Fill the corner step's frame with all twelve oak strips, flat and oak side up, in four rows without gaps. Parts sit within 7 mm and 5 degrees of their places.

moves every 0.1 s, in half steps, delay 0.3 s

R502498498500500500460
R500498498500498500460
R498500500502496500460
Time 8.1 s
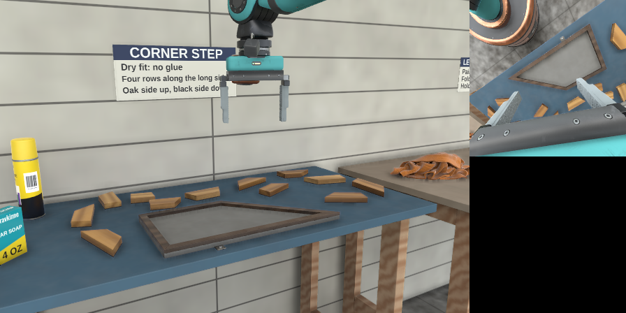C512 R509526447500600500401500488110

R487504509506488501473
R474508515513478504500
R454516527520464506500
R440522536526450509500
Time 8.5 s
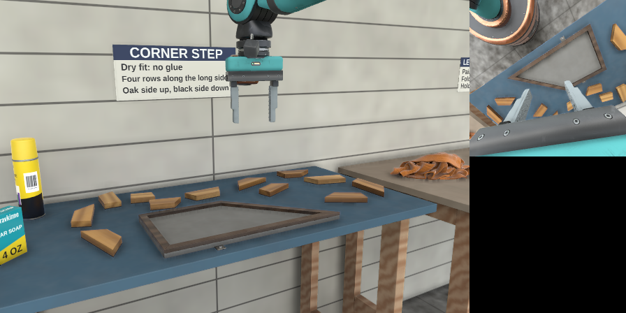C512 R509526447500600501401500486057

R427532544531440512500
R420538548532434516500
R418546550530430521500
R420554550529430525500
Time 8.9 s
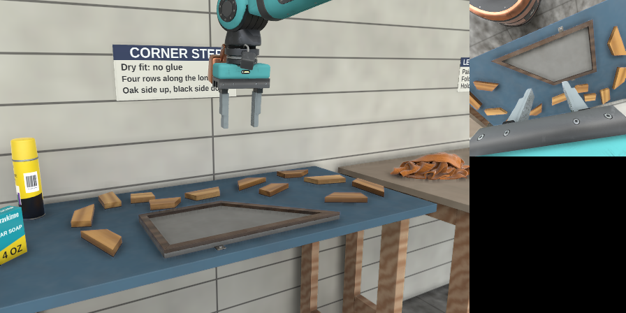C512 R499530453495599513408500462057

R422558548526432530500
R425560545522434530500
R429558544518438531500
R435558543514442530500
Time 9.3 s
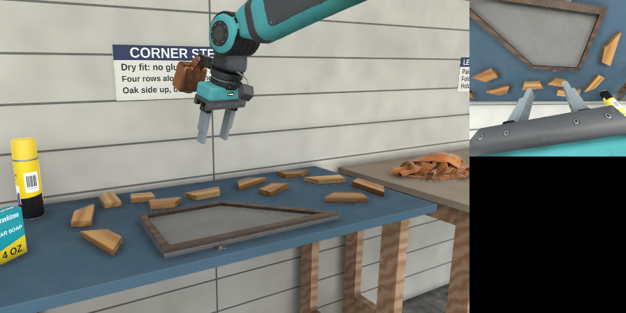C512 R484539462474593524433500426057

R437552543510444531500
R438550540508444531500
R438548540506444531500
R438548540502444532500
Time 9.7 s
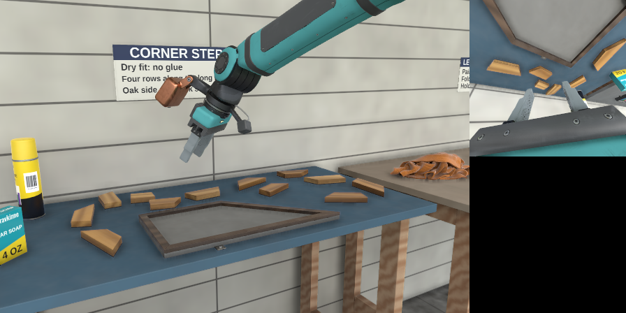C512 R470551470449584518467500406057

R440544540500444533500
R449540534497452529500
R462532526498462521500
R476524515498476513500
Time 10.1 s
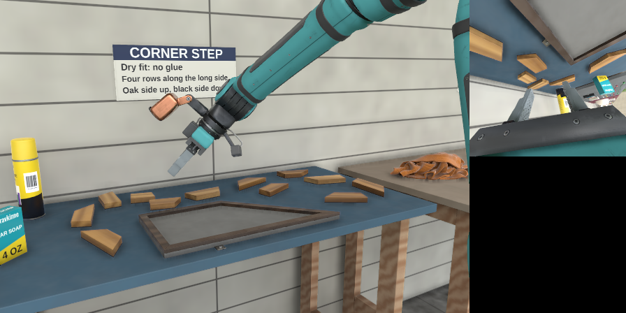C512 R459560477430572498503500400057

R487516507499488506500
R498510500
R502504498
hold
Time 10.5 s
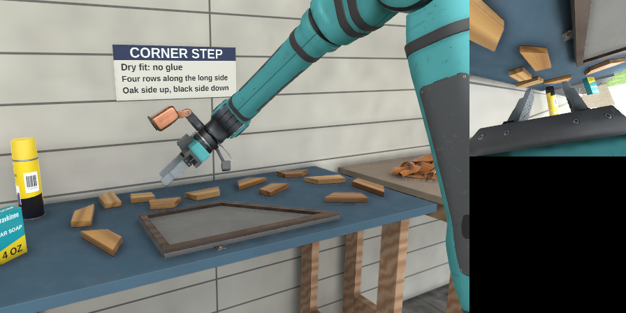C512 R452566482425563481524500403057

R502498500
hold
hold
hold
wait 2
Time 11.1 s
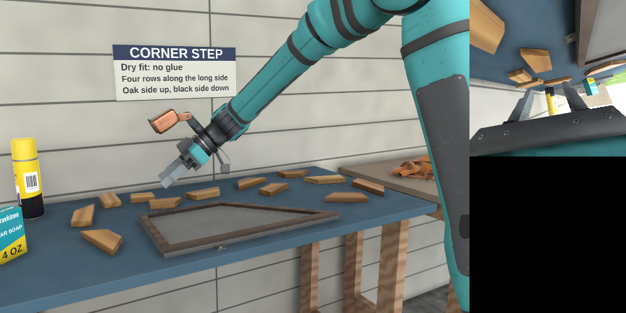C512 R451568482424562480526500403057

R504494497
hold
hold
R502496498
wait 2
R502502500
R500508500
R500518502
R498524502
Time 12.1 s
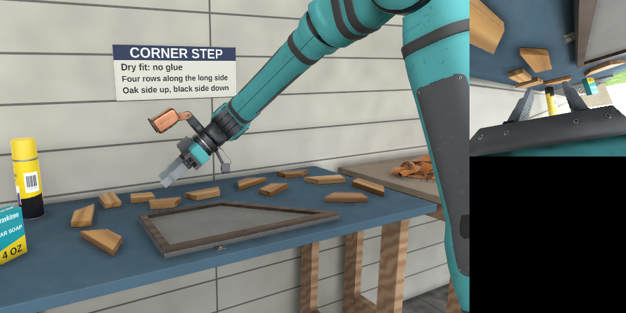C512 R452567482424562480526500403057

R498532502500498502500
R498536502
R500536502
R500530500
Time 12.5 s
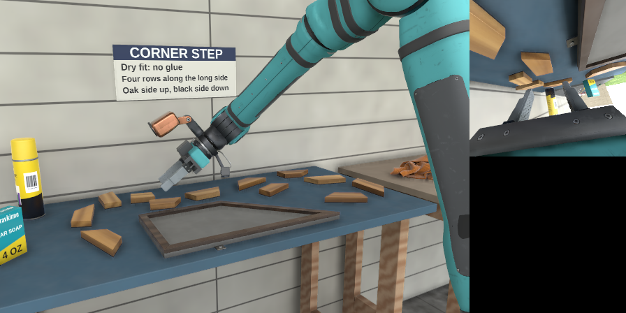C512 R451571483424562480526500403057

R500522500500500500500
R500514500
R502506500
hold
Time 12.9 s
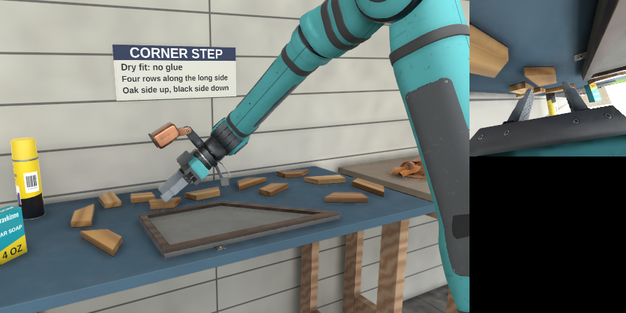C512 R451577483424562479527500404057

hold
hold
R502498498500500500473
hold
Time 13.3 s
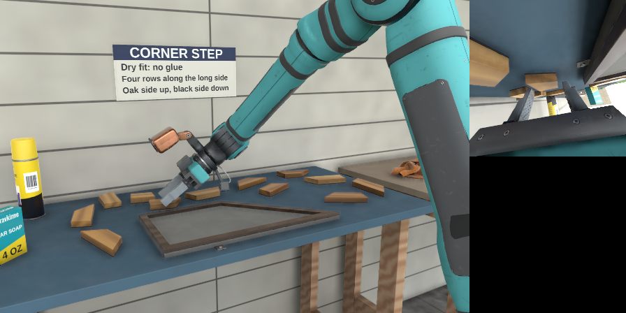C512 R451580483424562479527500404057

hold
hold
R502492500
R502484500
R502472500
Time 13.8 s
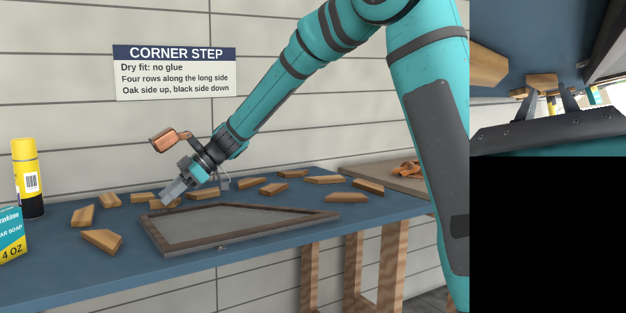C512 R451580483424562479527500404042

R502460498
R504452491
R508450478500498500500
R518456454500496500500
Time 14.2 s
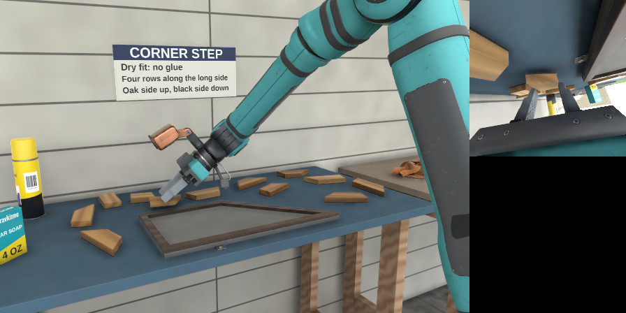C512 R451577483424562479527500404042

R527470428500492500500
R538480399500490502500
R546490379500488500500
R550494366500486500500
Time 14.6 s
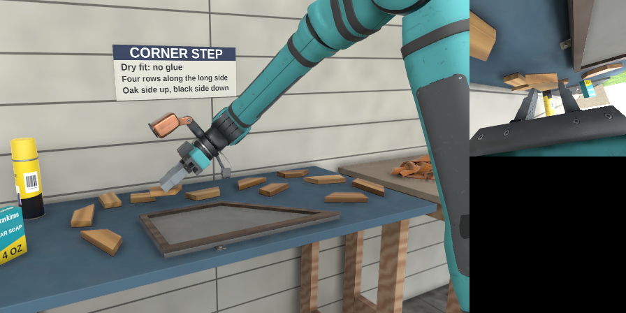C512 R453569478425562478528500404042

R551498362500486500500
R551500362498486500500
R550504366498486500500
R545508382500488500500
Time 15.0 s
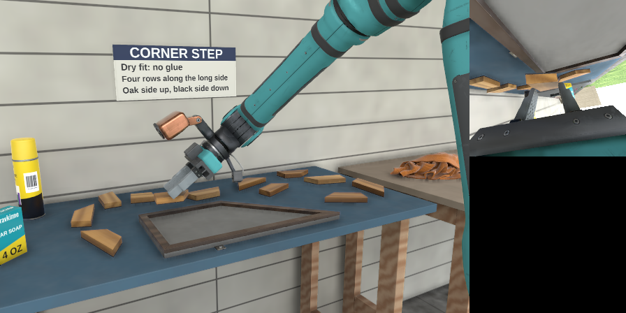C512 R461568456426562473535501406042

R537512403500490500500
R528514432500492498500
R517514460
R509510482
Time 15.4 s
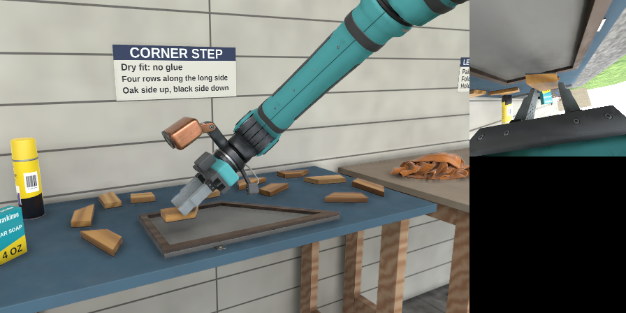C512 R469569432428562467542501409042

R503506493
hold
hold
hold
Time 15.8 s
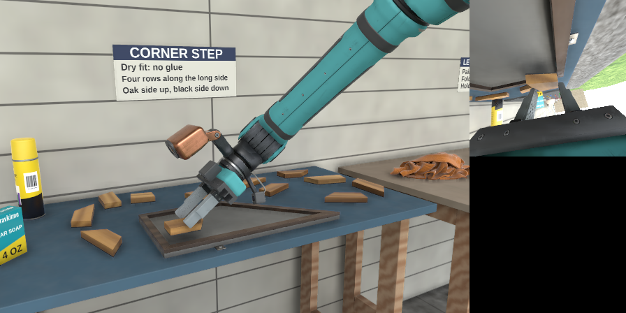C512 R472572426430562465545500411042

R502498498
R502500498
R502504498
R502508500
R502510500500500502500
R502510498
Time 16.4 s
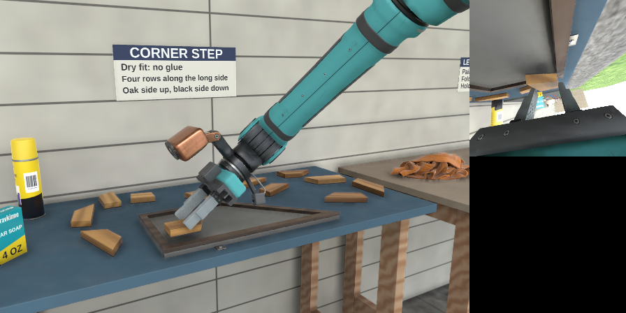C512 R472573425430562465545500411042

R499510496
R499510494
R499510496
R501508496
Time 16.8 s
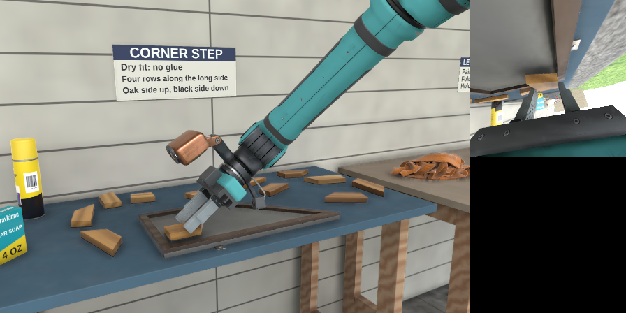C512 R472574425429562465545500411042

R502504498
R502502498
R502502500
hold
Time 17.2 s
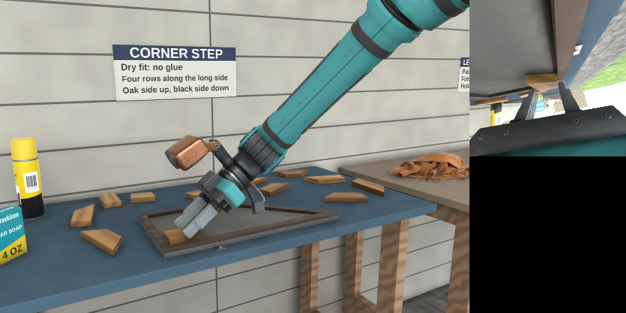C512 R471577425429562465545501411042

R502498500
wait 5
R502498498500500500516
hold
hold
hold
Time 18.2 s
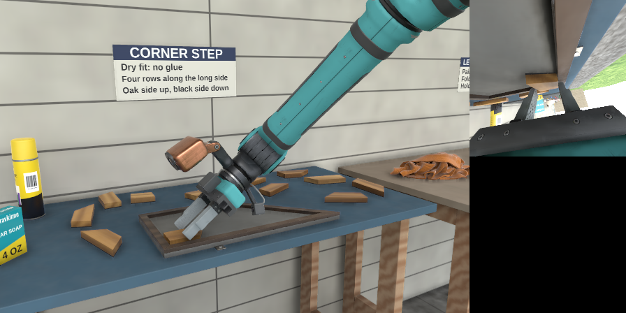C512 R471577425429562465545500411042

R502494500
R502490500
R502482500
R502474500
R503468507
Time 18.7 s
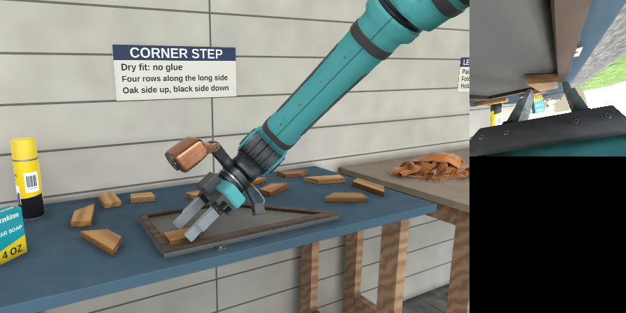C512 R471578425429562465545500411058

R503466524500498500500
R503468550
R505476578500496500500
R508484606500496500500
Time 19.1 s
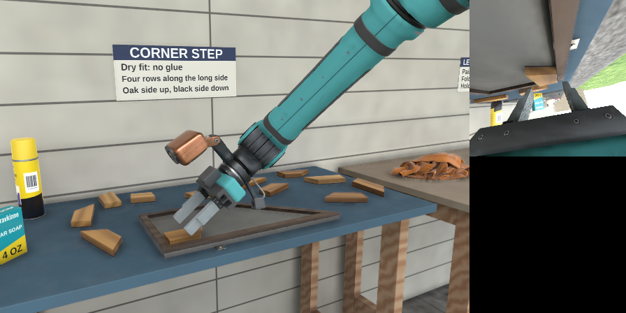C512 R472574425429562465545500411058

R510490628500494500500
R511494642500494500500
R510496649500494500500
R510498649500496500500
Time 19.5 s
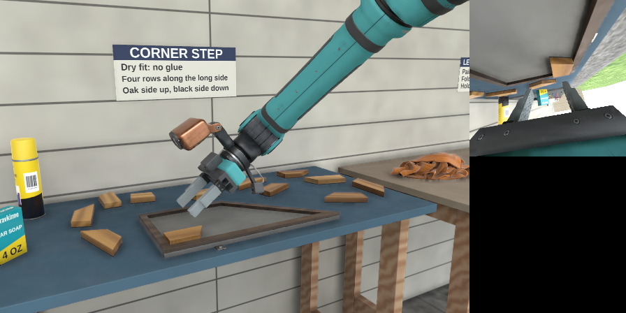C512 R472569438430562464547500411058

R510500649502496500500
R510502647502494500500
R510508641
R507514625500496500500
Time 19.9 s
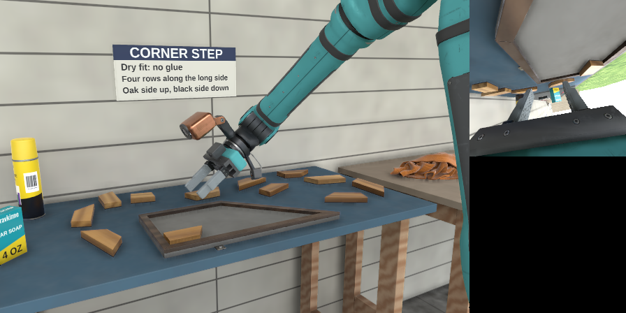C512 R474569462432562461550500413058

R509520598500496500500
R505522570
R504522542
R502518520
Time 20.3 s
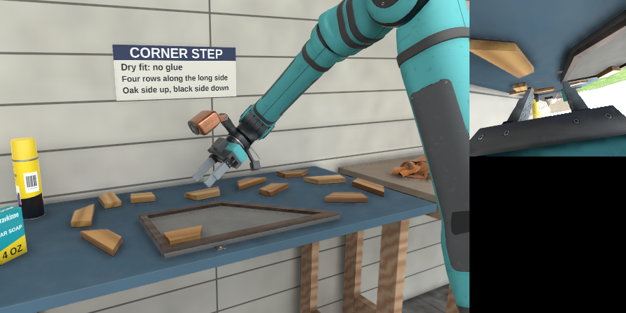C512 R475571492434562458553500415058

R501512504
R502506500
hold
hold
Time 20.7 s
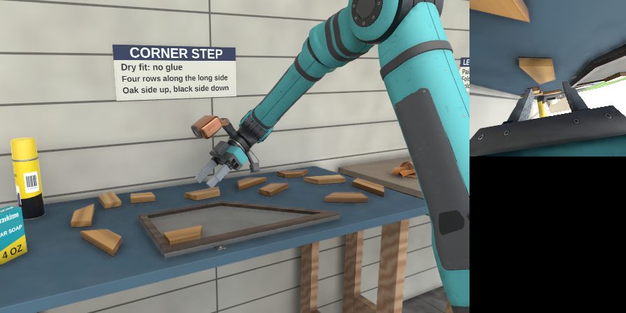C512 R476575502434562457554500416058

hold
R502502498
R502506498
R502512500
R502512500
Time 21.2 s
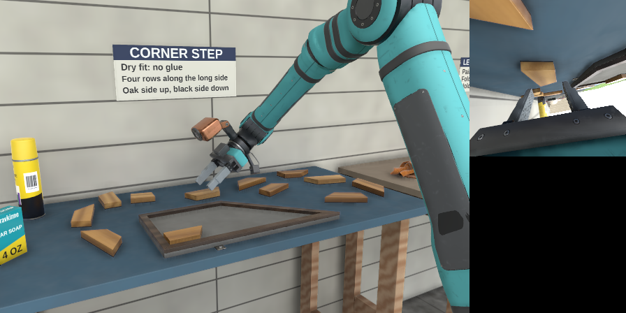C512 R476576502434562458554500416058

R502512500
R502508498
R502504498
hold
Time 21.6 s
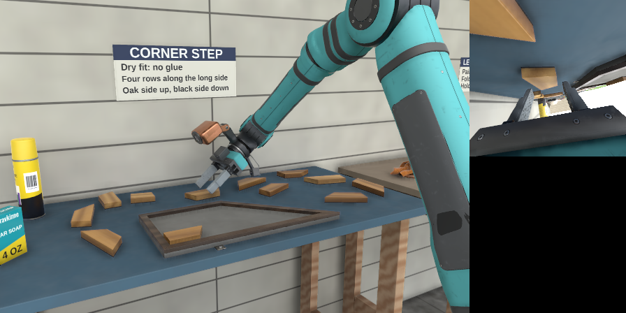C512 R476579503434562458554500416058

hold
hold
R502496500500500500472
hold
hold
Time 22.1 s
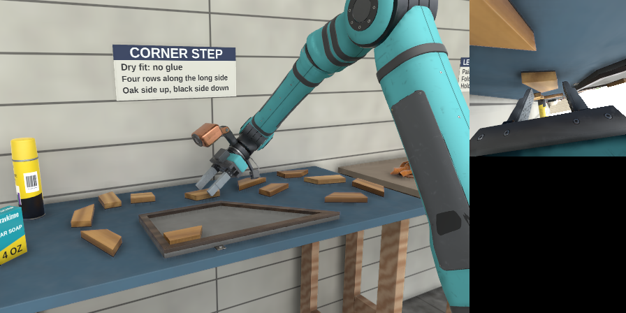C512 R476580502434562458554500416058

hold
R502492498
R502484498
R502472498
R502460500
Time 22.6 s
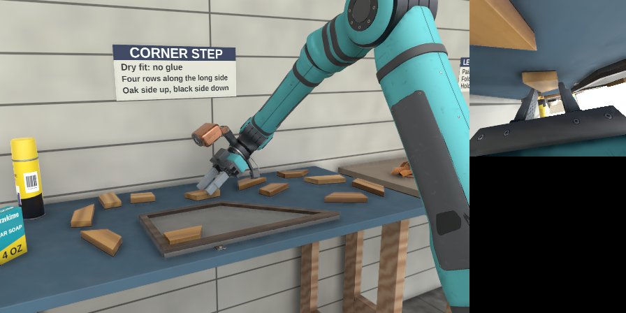C512 R476580503434562458554500416042

R502452498500504502500
R503450493500510502500
R503456485500524500500
R506466477500546500500
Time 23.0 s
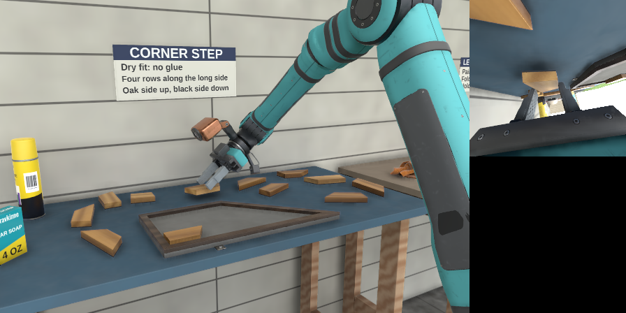C512 R476575503434562458554500416042

R506478468502566500500
R509488462502578498500
R512494457503584493500
R514498457500586490500
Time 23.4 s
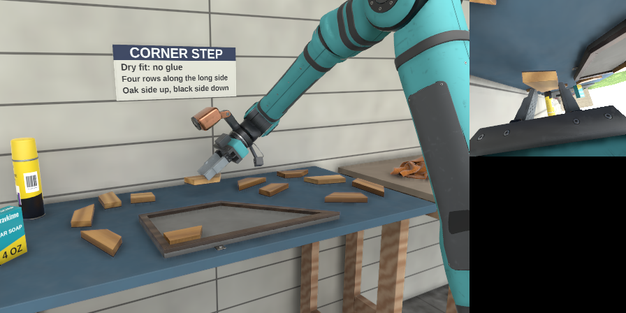C512 R476569501429562467541499409042

R514498457500582488500
R514500457497572484500
R512500457495562485500
R513498459495550485500
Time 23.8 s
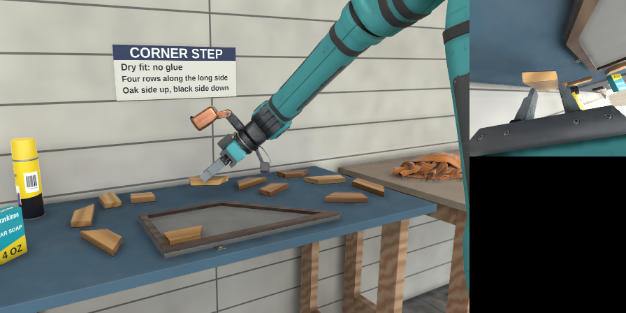C512 R478568492425566511484499401042

R511498459495542487500
R513496459494536489500
R512498455494534491500
R514496455495532495500
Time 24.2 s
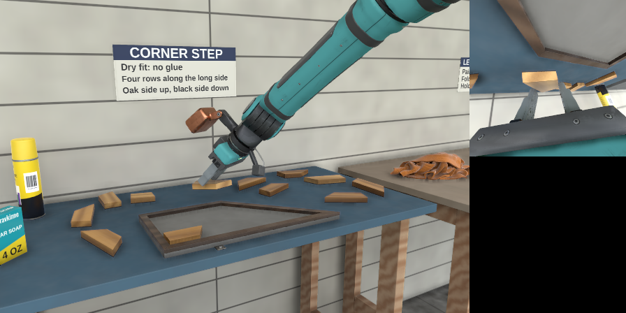C512 R480568486439572533451499413042

R511496453495532497500
R513496453498532498500
R513496453500532498500
R514496455502532502500
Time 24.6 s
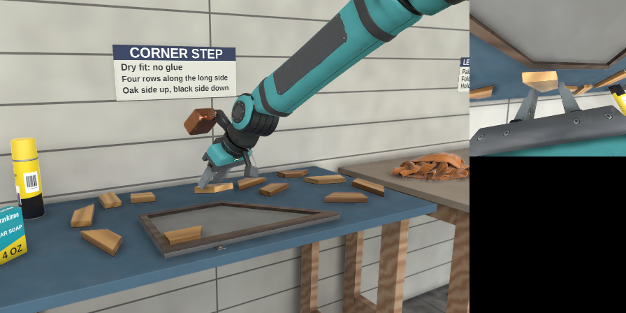C512 R482568477454577544431500427042

R514496455505534503500
R514498455507534505500
R512496457509536504500
R515496459511540506500
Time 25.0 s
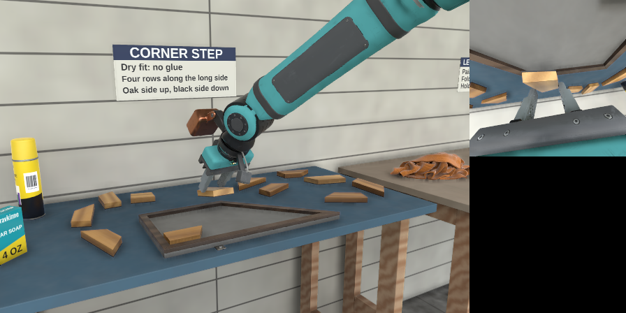C512 R484568468464577552418500443042

R515496459515548505500
R514496457517556505500
R514496455517566503500
R513496453516576501500
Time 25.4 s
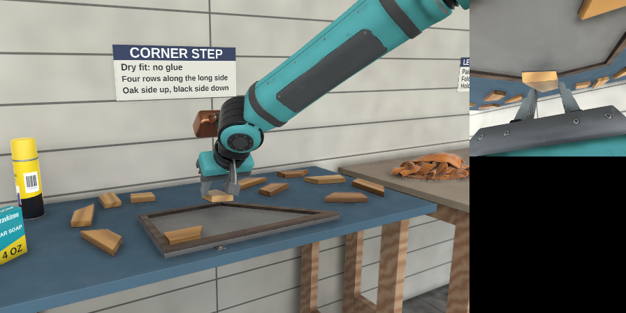C512 R486568460475573564407500464042

R515498450512584500500
R515498450508590499500
R517498450504594497500
R517502448501596496500
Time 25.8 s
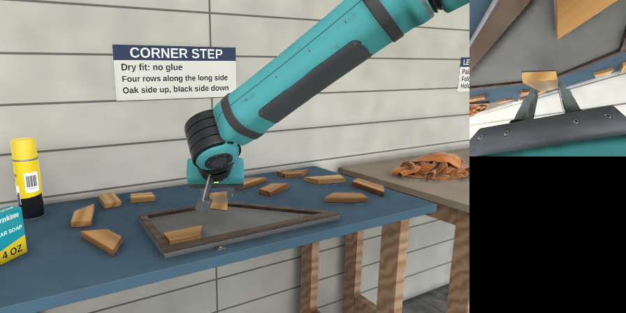C512 R489568452504564576400499506042

R517506448499596496500
R513510453498586498500
R511512461498570498500
R507514472498550498500
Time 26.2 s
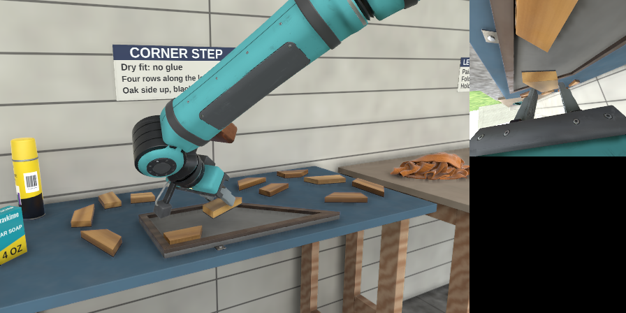C512 R492568443547562563420499560042

R505514483498530500500
R504514491498516500500
R503508495
R502504498
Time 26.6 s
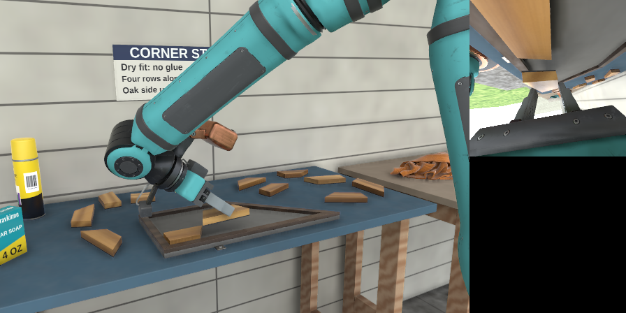C512 R493570437569562539451499587042

hold
hold
R502498500
R502502500
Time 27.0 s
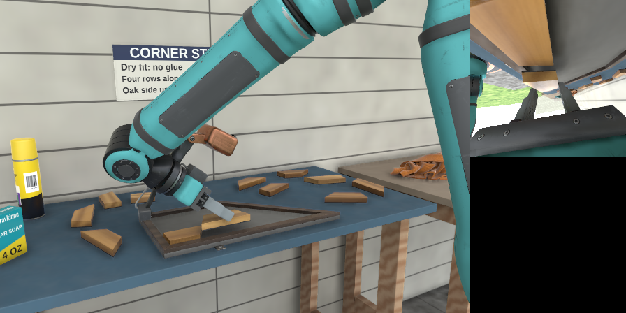C512 R493572436570562535455500589042

R502504498
R502506498500500502500
R502506498
R502508498
R502508498
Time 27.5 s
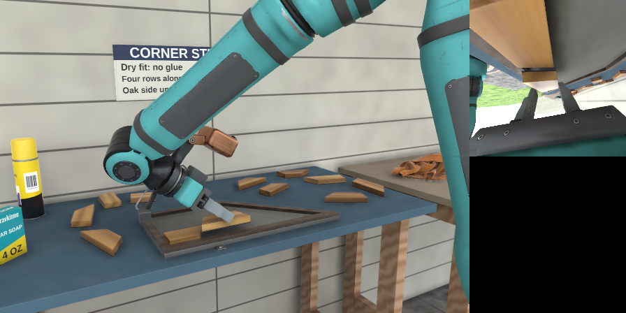C512 R493573436570562535455500589042

R500508498
R499508496
R499508494
R501506494
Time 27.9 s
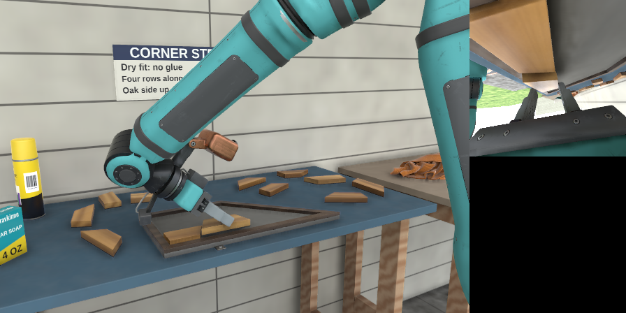C512 R493575436570562535455499589042

R501504496
R502504498
hold
hold
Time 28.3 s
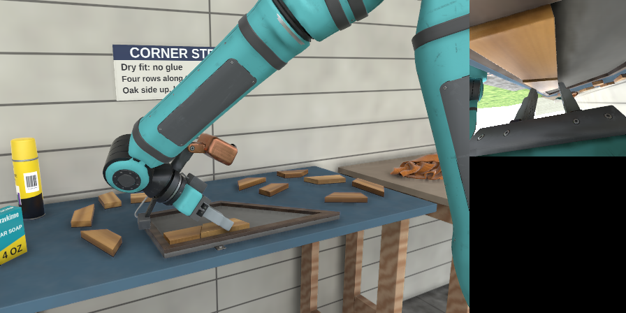C512 R493577435570562535455499589042

hold
R502498500
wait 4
R502498500500500502516
hold
hold
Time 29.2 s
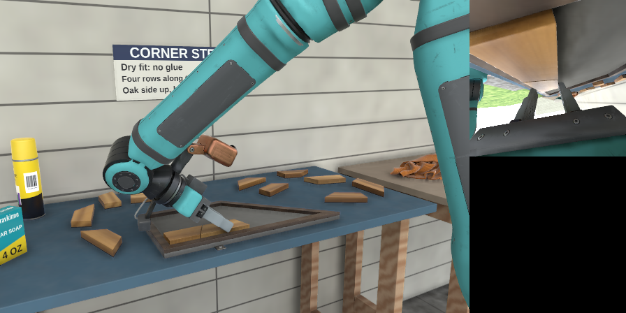C512 R493578435570562535455500589042

hold
R502496498
R502490498
R502484498
R502472500
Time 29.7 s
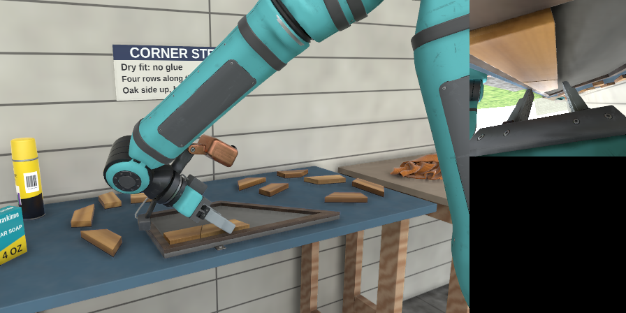C512 R493578435570563535455499589058

R502464502
R506460511500492500500
R512462522500480500500
R520468541500460500500
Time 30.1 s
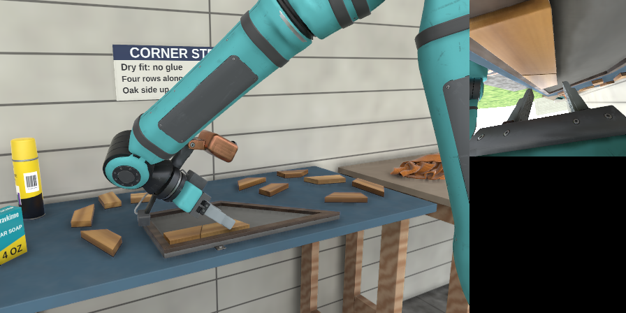C512 R493575435569563535455499589058

R527476558500442500500
R532486573500426500500
R534492581500416500500
R536496585500414502500
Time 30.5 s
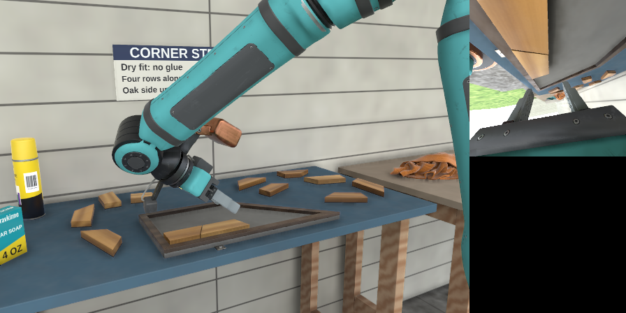C512 R495568441563563546441500581058

R536498585498414502500
R536498583496420503500
R536498581493424503500
R534498581489430504500
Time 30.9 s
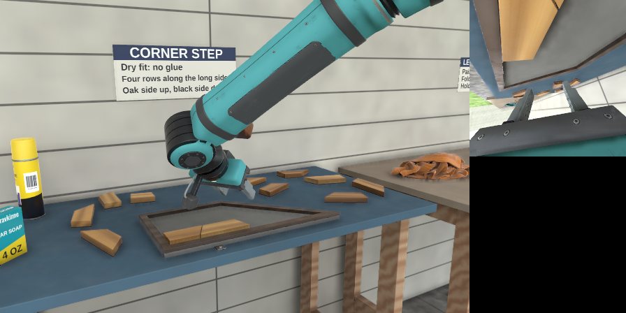C512 R500567454537563568412501548058

R535498579486436503500
R535498577488446500500
R534498573490458500500
R532496571492468500500
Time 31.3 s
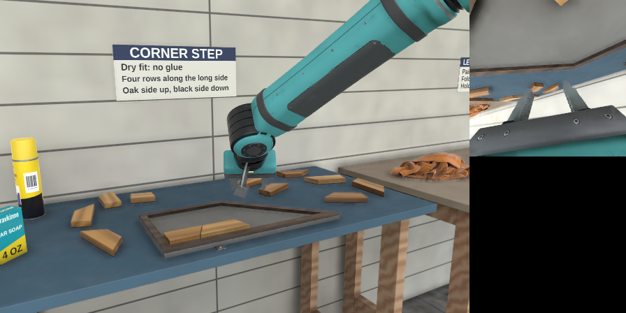C512 R507568472497569573400500496058

R532496573494474499500
R535494577498478498500
R538496580500480500500
R540496580500482500500
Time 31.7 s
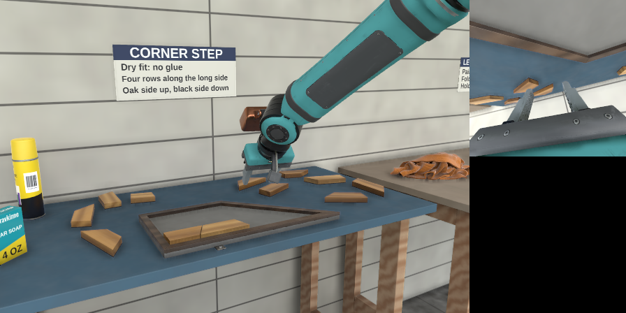C512 R513568485479574564405500470058

R540498582500482500500
R538496580502482500500
R537496578504480501500
R536496573507480503500
